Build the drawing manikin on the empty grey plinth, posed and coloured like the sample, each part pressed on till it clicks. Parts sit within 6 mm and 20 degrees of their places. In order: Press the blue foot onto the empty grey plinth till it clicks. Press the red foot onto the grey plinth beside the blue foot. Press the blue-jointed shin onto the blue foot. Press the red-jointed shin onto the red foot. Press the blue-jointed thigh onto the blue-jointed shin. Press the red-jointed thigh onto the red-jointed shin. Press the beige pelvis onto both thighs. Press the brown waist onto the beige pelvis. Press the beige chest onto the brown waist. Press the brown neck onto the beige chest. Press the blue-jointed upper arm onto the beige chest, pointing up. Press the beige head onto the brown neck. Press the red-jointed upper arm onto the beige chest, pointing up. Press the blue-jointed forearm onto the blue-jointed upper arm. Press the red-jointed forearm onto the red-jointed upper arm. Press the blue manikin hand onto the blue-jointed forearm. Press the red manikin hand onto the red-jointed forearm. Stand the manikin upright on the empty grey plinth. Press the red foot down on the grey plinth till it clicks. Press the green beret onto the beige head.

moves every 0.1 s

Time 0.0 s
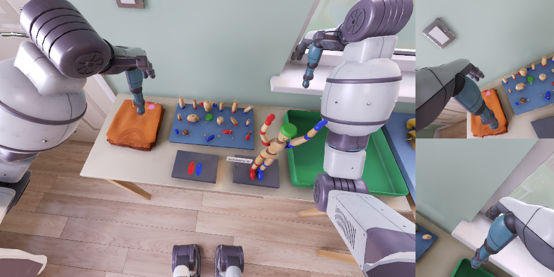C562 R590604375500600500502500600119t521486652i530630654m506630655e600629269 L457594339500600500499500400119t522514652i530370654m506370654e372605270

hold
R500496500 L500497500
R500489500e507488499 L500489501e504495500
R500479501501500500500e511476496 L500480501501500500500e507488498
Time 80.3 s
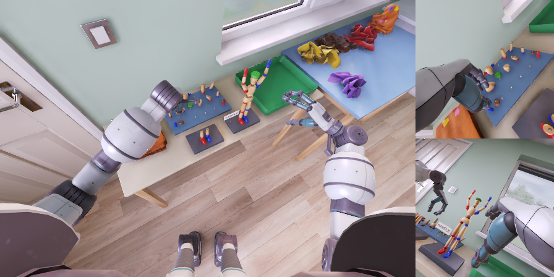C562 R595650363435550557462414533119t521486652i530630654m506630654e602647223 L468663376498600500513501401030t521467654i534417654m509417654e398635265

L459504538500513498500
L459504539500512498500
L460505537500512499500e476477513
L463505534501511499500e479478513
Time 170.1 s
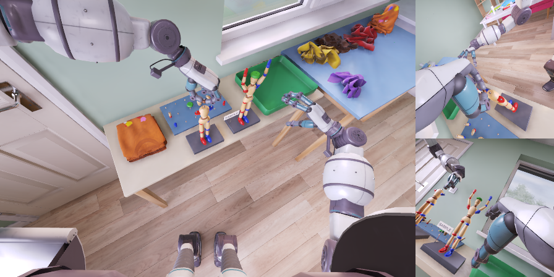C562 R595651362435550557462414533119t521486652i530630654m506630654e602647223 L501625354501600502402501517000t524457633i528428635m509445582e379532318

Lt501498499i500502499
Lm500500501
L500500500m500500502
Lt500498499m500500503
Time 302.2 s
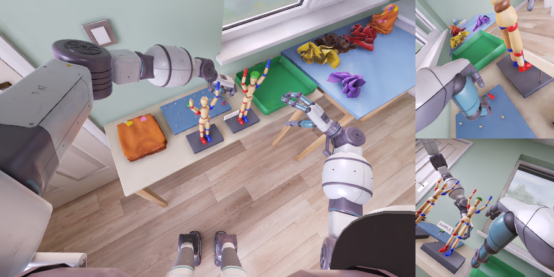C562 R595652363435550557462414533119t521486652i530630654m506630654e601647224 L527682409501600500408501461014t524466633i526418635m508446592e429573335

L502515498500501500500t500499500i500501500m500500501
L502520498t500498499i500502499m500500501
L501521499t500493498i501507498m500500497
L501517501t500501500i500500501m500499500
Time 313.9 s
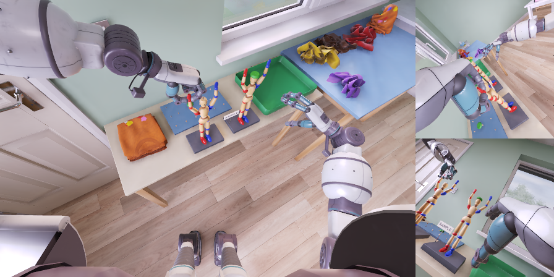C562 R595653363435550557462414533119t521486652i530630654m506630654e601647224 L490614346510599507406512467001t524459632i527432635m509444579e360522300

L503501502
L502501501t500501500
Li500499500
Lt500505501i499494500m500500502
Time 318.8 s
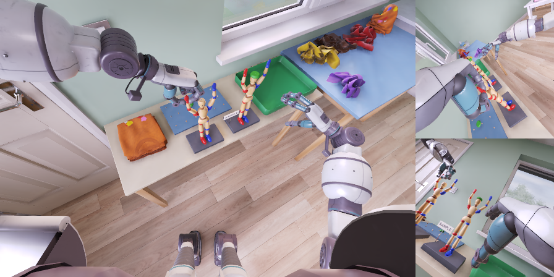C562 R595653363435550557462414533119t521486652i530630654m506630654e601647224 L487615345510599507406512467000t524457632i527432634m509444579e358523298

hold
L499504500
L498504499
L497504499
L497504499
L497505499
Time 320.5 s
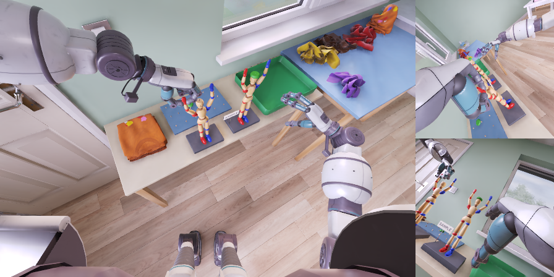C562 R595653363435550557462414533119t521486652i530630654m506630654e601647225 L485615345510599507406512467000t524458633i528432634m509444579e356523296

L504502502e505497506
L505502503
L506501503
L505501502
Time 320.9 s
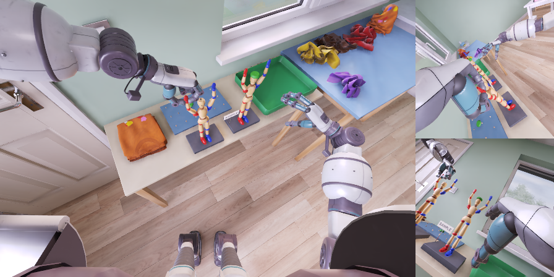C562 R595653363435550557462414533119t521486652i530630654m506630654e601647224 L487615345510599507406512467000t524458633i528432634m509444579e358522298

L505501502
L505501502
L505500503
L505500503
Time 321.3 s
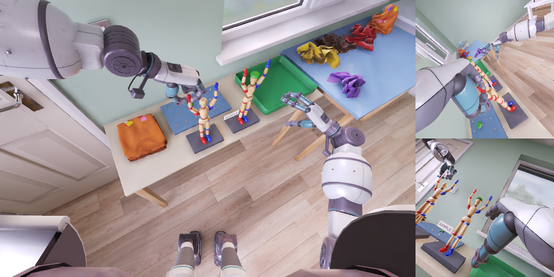C562 R595652363435550557462414533119t521486652i530630654m506630654e601647224 L489614346510599507406512467000t524458633i527432635m509444579e360522299

L505500502
hold
hold
hold
Lt502494498i501506498
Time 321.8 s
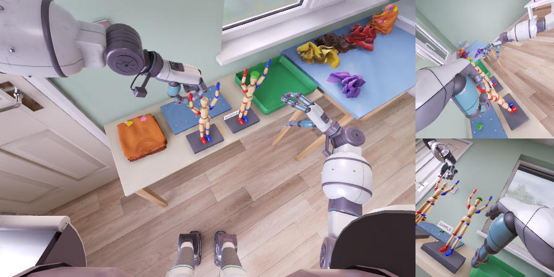C562 R595652363435550557462414533119t521486652i530630654m506630654e601647224 L490614347510599507406512467000t524458633i527431635m509444579e361522300

L500501500t499500500i500501500
Lt500501500i500500499
Li500499500
Lt501500500i500499500
Lt501501500i500499500
Lt500505499i499495499m500500501
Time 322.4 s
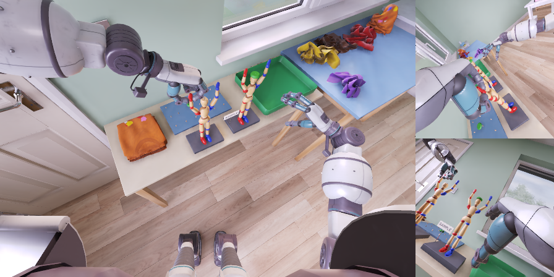C562 R595653363435550557462414533119t521486652i530630654m506630654e601647224 L490614347510599507406512467004t524460633i527429635m509444579e360522300

Lt500507500i499490499m500501506
Li499492500m500502509
Lt500501501m500502509
Lt500498501i500500501m500500507
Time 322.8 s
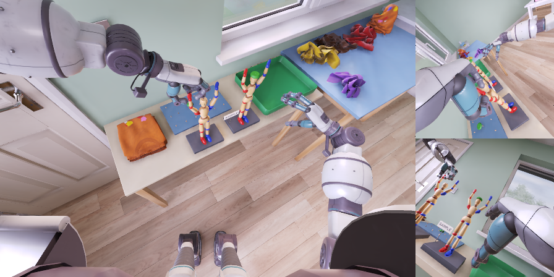C562 R595652363435550557462414533119t521486652i530630654m506630654e601647224 L490614347510599507406512467012t524466633i526420635m509446589e360522300

Lt500497500m500499505
Li500502500
L500499500t500496500i500505500
Lt500496500
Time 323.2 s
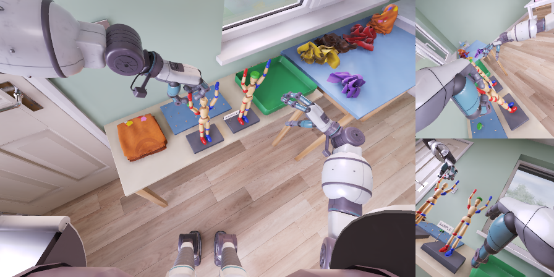C562 R595653363435550557462414533119t521486652i530630654m506630654e601647224 L490614347510599507406512467007t524462634i526424635m509445592e360522300

Li500505500
Lt500497500i500505500
Lt500497500i500505500
Lt500496500i500505500
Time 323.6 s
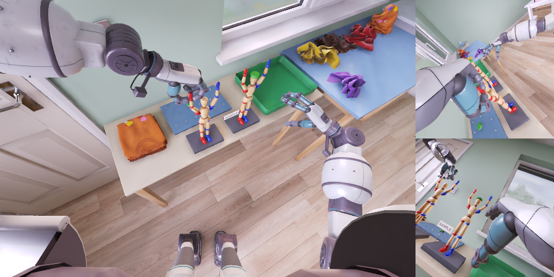C562 R595653363435550557462414533119t521486652i530630654m506630654e601647224 L490614347510599507406512467001t524459634i527429636m509445592e360522300

Lt500500499i500501499
Lt501496497i501504497m500500498
Lt501492496i501507496m500501496
Lt502491496i502508496
L500499500t501490496i501509496m500500496
L500498500m500500496
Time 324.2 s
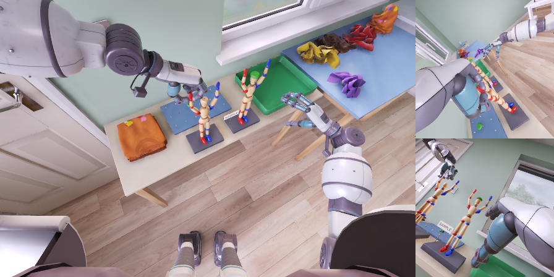C562 R595653363435550557462414533119t521486652i530630654m506630654e601647224 L490614347510599507406512467000t524458633i527431635m509446588e360522300

L500497500m500500496
Li502509495m500500496
hold
Lm500500496
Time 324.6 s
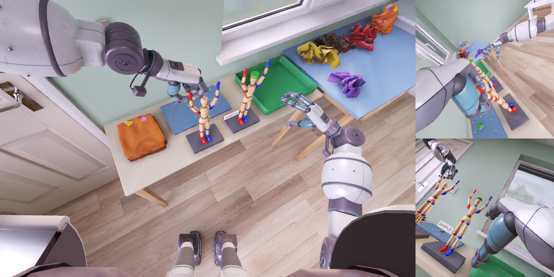C562 R595653363435550557462414533119t521486652i530630654m506630654e601647224 L490613347510599507406512467000t524457633i527431635m509446583e360521300

hold
hold
Lt502491496m500499498
hold
hold
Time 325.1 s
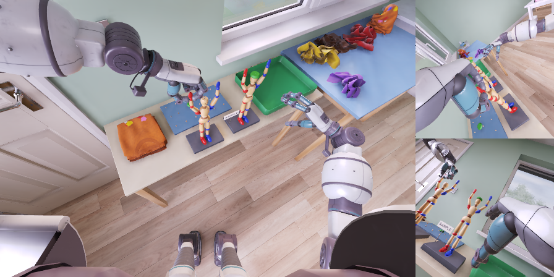C562 R595653363435550557462414533119t521486652i530630654m506630654e601647224 L490613347510599507406512467000t524457633i528431635m509445579e360521300

hold
L500499500
L500498500
L500497500
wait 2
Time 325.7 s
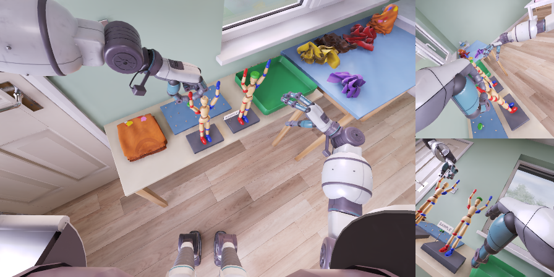C562 R595653363435550557462414533119t521486652i530630654m506630654e601647224 L490612347510599507406512467000t524457633i528431635m509445579e360521300

hold
hold
L500499500
L500498500
L500497500
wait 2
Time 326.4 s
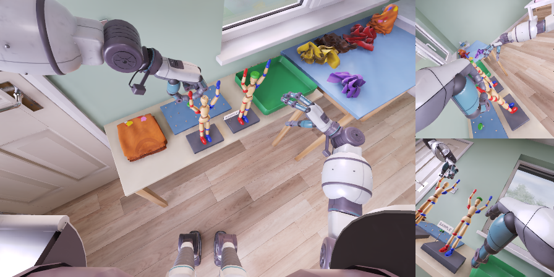C562 R595653363435550557462414533119t521486652i530630654m506630654e601647224 L490612347510599507406512467000t524457633i528431635m509445579e360521300

hold
L500500500
L500501500
L500503500
L500503500
L500503500
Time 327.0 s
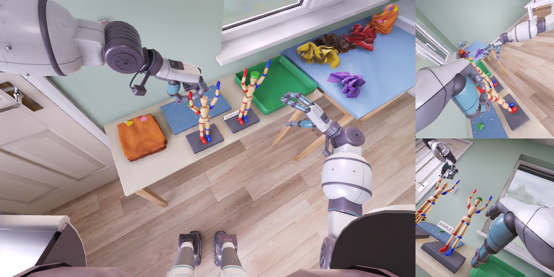C562 R595653363435550557462414533119t521486652i530630654m506630654e601647224 L490613347510599507406512467000t524457633i528431635m509445579e360521300

L500502500
L500503500
L500502500
L500503499
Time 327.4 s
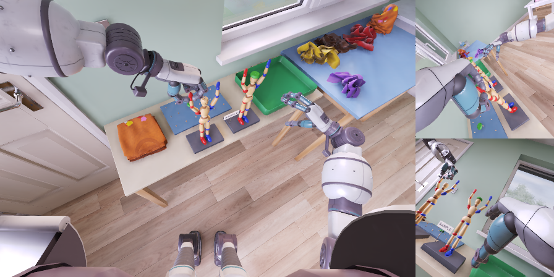C562 R595653363435550557462414533119t521486652i530630654m506630654e601647224 L490614347510599507406512467000t524457633i528431635m509445579e360522300

L500503499
L500504500
hold
hold
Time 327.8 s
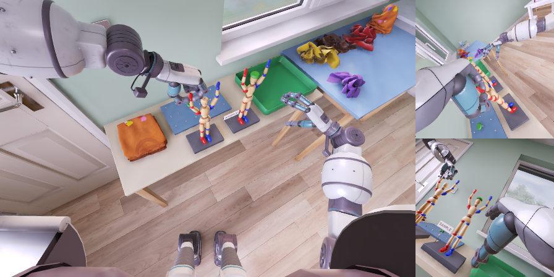C562 R595653363435550557462414533119t521486652i530630654m506630654e601647224 L490614347510599507406512467000t524457632i528431635m509445579e360522301

L500500500
hold
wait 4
L500500501t501495498i500504498
L500499501t500500499i500501500
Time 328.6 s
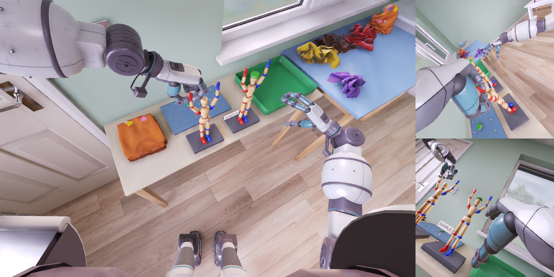C562 R595653363435550557462414533119t521486652i530630654m506630654e601647224 L490614347510599507406512467000t524458633i528431635m509445579e360522300

Lt500501500i500499500
hold
Lt500501500
Li500499500
Lt501505500i500495499m500500501
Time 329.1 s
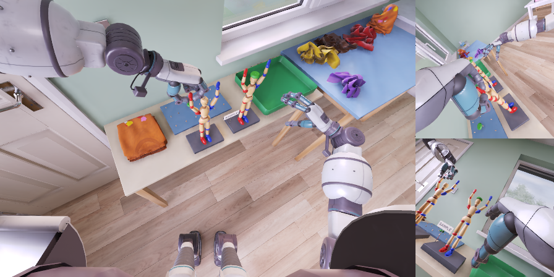C562 R595653363435550557462414533119t521486652i530630654m506630654e601647224 L490613347510599507406512467003t523460633i527429635m509445579e360522300

Lt501506501i499490500m500501507
Lt501504500i499493500m500500507
Lt500500501i499497501m500500508
Lt500498500m500500507
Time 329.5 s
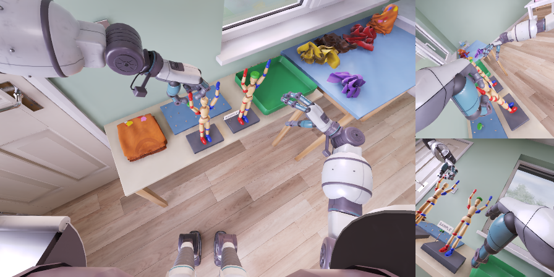C562 R595653363435550557462414533119t521486652i530630654m506630654e601647224 L490614347510599507406512467011t524465633i526421635m509445586e360522300

Lm500500506
Lt500501500i500498500
hold
L500499500
L499494499
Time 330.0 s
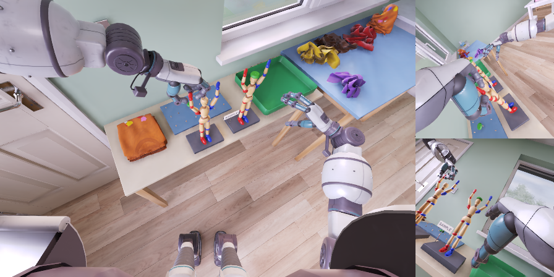C562 R595653363435550557462414533119t521486652i530630654m506630654e601647224 L490613347510599507406512467012t524465633i526419635m509445592e360522300

L499487499
L498477498
L497470498
L497472498e496485491
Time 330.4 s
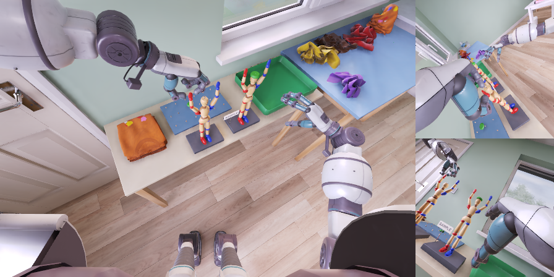C562 R595653363435550557462414533119t521486652i530630654m506630654e601647224 L490607346510599507406512467012t524465633i526419635m509445592e358519297

L498481498
L500491499
hold
L500500501
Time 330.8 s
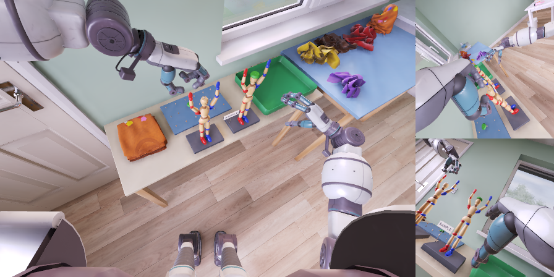C562 R595653363435550557462414533119t521486652i530630654m506630654e601647224 L489600345510599507406512467012t524465633i526419635m509445592e358516296

hold
Li499499500
Lt500504505i499494507m499500506
Lt500516515i500480517m498494527
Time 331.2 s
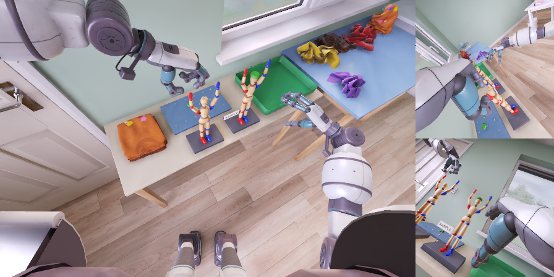C562 R595653363435550557462414533119t521486652i530630654m506630654e601647224 L489600346510599507406512467018t524468637i525414641m508446597e358516296

Lt500531519i504464518m498466552
Lt501538513i507463509m501438551
Lt499530504i505476501m502440530
Lt497515498i505490498m502459507
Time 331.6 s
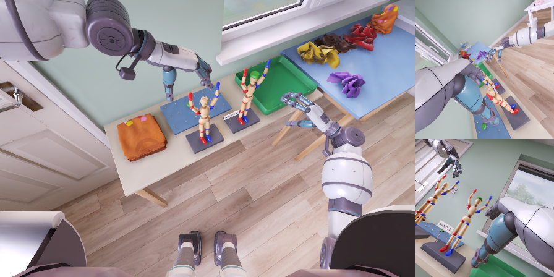C562 R595653363435550557462414533119t521486652i530630654m506630654e601647224 L489600346510599507406512467112t524510653i531371654m509383655e358516296

Lt497507498m501481500
hold
Lm500497500
Lt500497501i500499500m500503500
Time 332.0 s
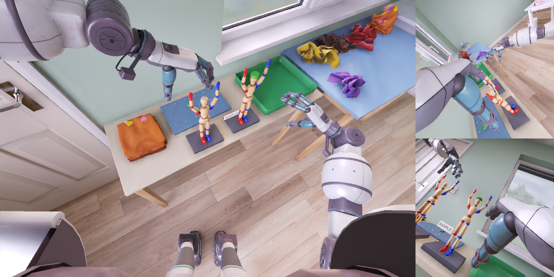C562 R595653363435550557462414533119t521486652i530630654m506630654e601647224 L489600346510599507406512467119t521514652i534374655m509370654e358516296

L501499501500503500500t500493501i500503499m500507500
L503498502499507501500t500490501i500506499m500509500
L506499504499512502500t500490500i500509499m500510500
L509501505499517502500t500490500i500509500m500510500
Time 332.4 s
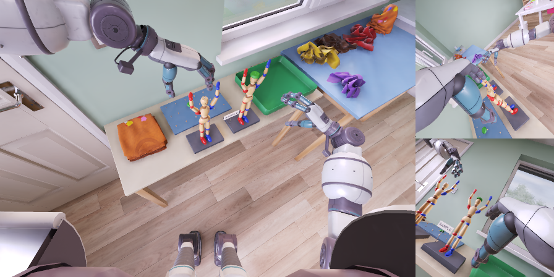C562 R595652363435550557462414533119t521486652i530630654m506630654e601647224 L490599346509599505404510475102t522503653i533381654m509380654e360516298

L511503507499519502500t500490500i500510500m500511500e514509519
L510504507499519502500t500489500i500510500m500511500e516511520
L510504507499519502500t500489500i500510500m500511500e516511520
L510505506499519502500t500489500i500510500m500510500
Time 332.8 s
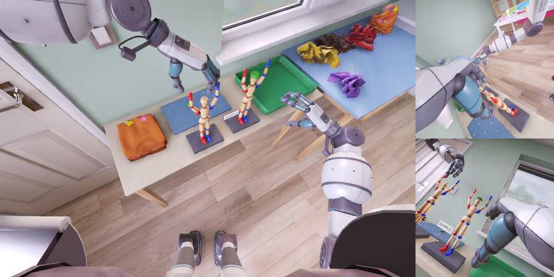C562 R595653363435550557462414533119t521486652i530630654m506630654e601647224 L495601349507600502400507506071t521488653i533396654m509396654e366520306

L511505506500518502500t500490500i500511500m500510500
L510504506500518503500t500490500i500511500m500511500
L510504506500519503500t500491500i500511500m500511500
L510504506500519502500t500491500i500506500m500510500e523507520
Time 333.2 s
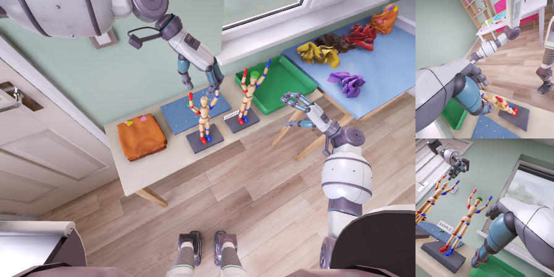C562 R595653363435550557462414533119t521486652i530630654m506630654e601647224 L498603351504600501405504532045t521476653i533410654m509410654e374525314

L510505505500519502500t500492500i500504500m500505500e524505520
L508505505500518502500t500497500i500504500m500503500e523504518
L506507504500514502500t500501500i500499500m500500501
L504507503501509502500t500497500i500502500m500503500
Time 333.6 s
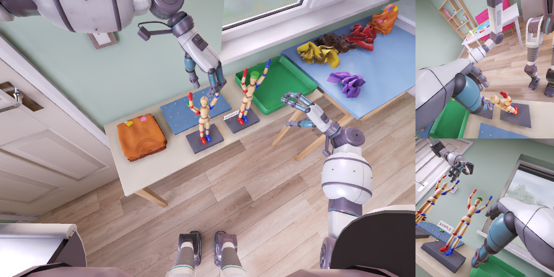C562 R595653363435550557462414533119t521486652i530630654m506630654e601647224 L501605353502600500415502552038t521472653i533412654m509414655e382528321

L502505501t500499500i500501500m500501500
Lt500496499m500502499
L500500500500500500500t500499500m500499500
hold
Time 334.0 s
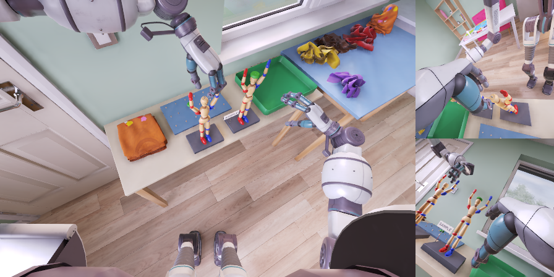C562 R595653363435550557462414533119t521486652i530630654m506630654e601647224 L502606353501600501416501554034t522469653i533414654m509415654e384528322

L500500500t500501500
hold
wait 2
L498497499500496500500
L496493497500491500500
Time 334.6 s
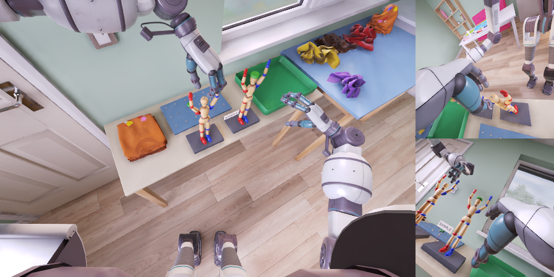C562 R595653363435550557462414533119t521486652i530630654m506630654e601647224 L501606353501600501415501553035t521469653i533414654m509415655e384528322

L494489495500485500500
L493488493500482500500e481486484
L493489493500480499500e481484483
L494489494500480499500e482483483
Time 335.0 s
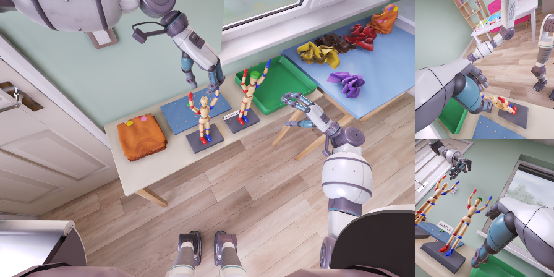C562 R595653363435550557462414533119t521486652i530630654m506630654e601647224 L499602351501600501406500535035t521469653i533414654m509415655e377523316

L495491495499480499500e484484484
L496491496500480500500
L496493496500479500500
L496494496500480500500
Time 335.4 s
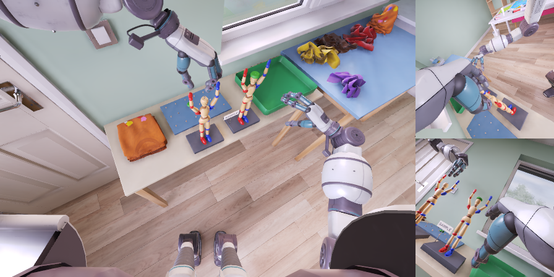C562 R595653363435550557462413533119t521486652i530630654m506630654e601647224 L497598349501600501400501502035t521469653i533414654m509415655e371515310

L496495497500480499500e493478487
L498496497500480499500
L499497498500480500500
L499499499500480500500
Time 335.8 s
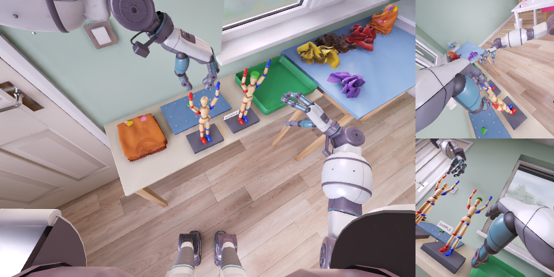C562 R595653363435550557462414533119t521486652i530630654m506630654e601647224 L496596348501600500403501474035t521469653i533414654m509415655e370506306

L500499500500480500500
L500500499500479500500
L501501500500479500500
L501502501501480500500
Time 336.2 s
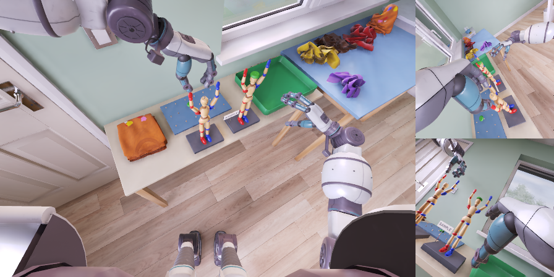C562 R595653363435550557462414533119t521486652i530630654m506630654e601647224 L496596348501600500413501451035t521469653i533414654m509415655e370502305

L502503501501480500500
L502503501500479500500e504508507
L502504501500479500500
L502504502500480500500
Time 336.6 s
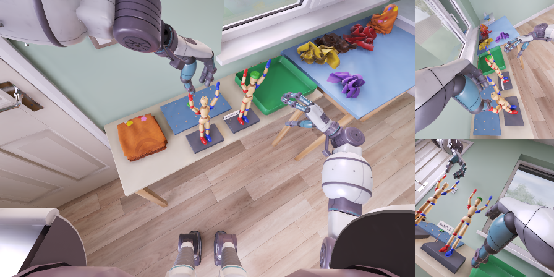C562 R595653363435550557462414533119t521486652i530630654m506630654e601647224 L497597348502600500431501428035t521469653i533414654m509415655e372505307

L503505501500480500500
L503504501500480500500e514504514
L503505501500480501500e518502516
L502505501500480501500e519502516
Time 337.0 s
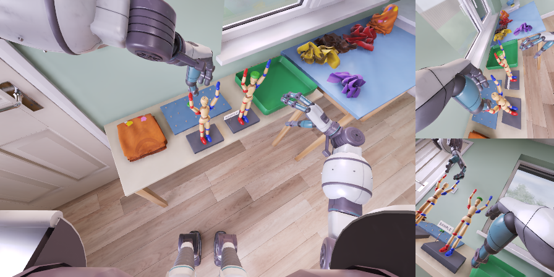C562 R595653363435550557462414533119t521486652i530630654m506630654e601647224 L498599349502600500457501410035t521469653i533414654m509415655e376507312

L503505501500479501500e520502517
L502505501500479500500e520502516
L502505501500480501500e523502517
L502505501500480501500e524501517
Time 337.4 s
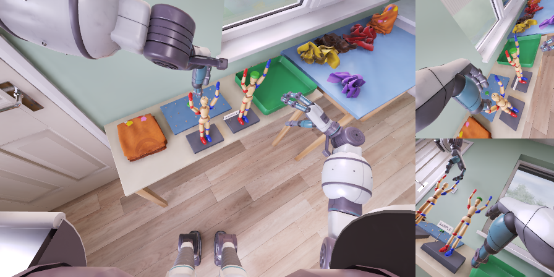C562 R595653363435550557462414533119t521486652i530630654m506630654e601647224 L499601350502600501485501401035t521469653i533414654m509415655e384509319

L502505501500480501500e525502517
L502504501500480501500e525502516
L502505500500480501500e525503516
L502504500499480501500e525503515
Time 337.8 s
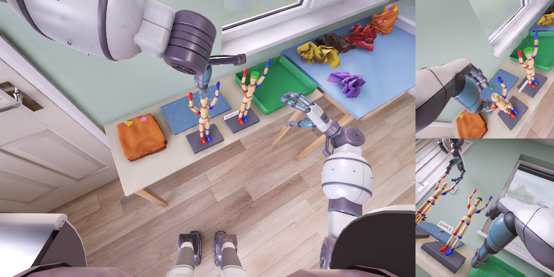C562 R595653363435550557462414533119t521486652i530630654m506630654e601647224 L499602350502600501510501401035t521469653i533414654m509415655e393510325

L502504500499480501500e525503514
L501505501499479501500e524504513
L501505500500479501500e524505512
L501505500500480501500e522506512
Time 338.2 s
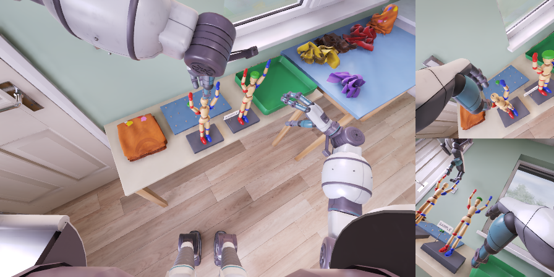C562 R595653363435550557462414533119t521486652i530630654m506630654e601647224 L500604351502600501538500408035t521469653i533414654m509415655e402512330

L502505500500484501500e519506510
L501506500499488501500e513506507
L501502500500493500500
hold
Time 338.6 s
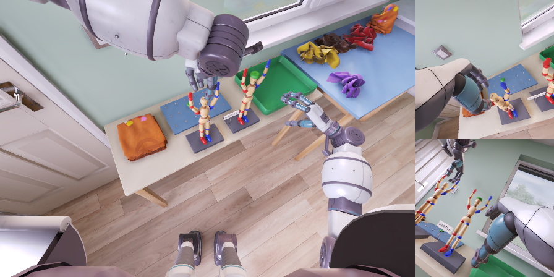C562 R595653364435550557462413533119t521486652i530630654m506630654e601647225 L500606351501600501558500418035t521469653i533414654m509415655e408514333

hold
hold
L500500500
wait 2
L499499500500504500500
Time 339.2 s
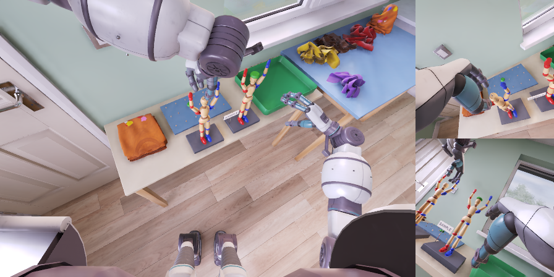C562 R595653363435550557462414533119t521486652i530630654m506630654e601648224 L500606351501600501558500418035t521469653i533414654m509415655e408514333

L499497500500509500500
L498496500500515500500
L497496499500518500500
L497497499500519500500e480492489
